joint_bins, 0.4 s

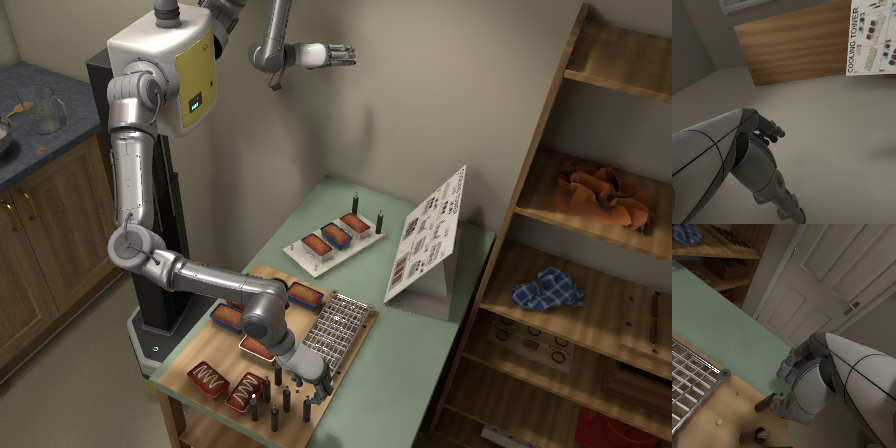R joints 20 53 -12 75 48 -54 12, 661 -617 134, 0 1 -100, 99 -15 0, 32, tips 15 27 134, 25 75 136, 7 75 135, -12 75 131. L joints 144 24 -128 139 -107 101 -73, 456 230 515, 31 88 -37, -92 18 -35, 104, tips 9 10 133, 25 -112 135, 6 -113 135, -11 -113 131. Torso joints 929. Camera 836 -1297 1245, -16 74 -66, 96 27 7

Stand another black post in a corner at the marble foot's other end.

130 129 129 121 130 128 126 78 128 128 128 128 128 128 128 128 128 128 128 128 128 128 128 128 128 128 128 255 128 128 128 128 128 128 128 128 128 128 128 128 128
